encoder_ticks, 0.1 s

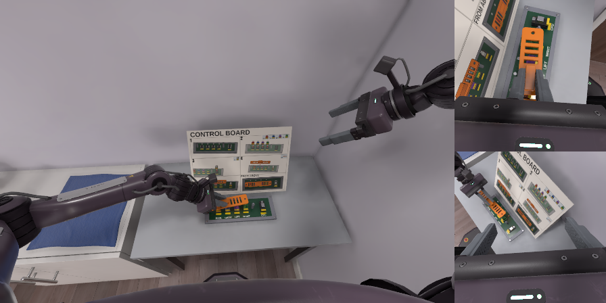R joints 152 -1 130 116 74 24 -57, 466 -298 430, 39 52 -76, 83 -56 4, 110. L joints 54 43 -88 101 -37 -6 -130, 422 -7 100, 8 -64 -76, -99 -14 0, 15. Torso joints 840. Base. Camera 133 -5 747, 64 -4 -77, -6 -100 0
3779,2031,3530,3366,2890,2324,1404,110,2659,2532,1049,3201,1633,1979,565,15,840,0,0,2048

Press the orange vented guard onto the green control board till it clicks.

3780,2031,3529,3367,2890,2325,1403,110,2683,2458,1038,3137,1600,2014,527,0,840,0,0,2048
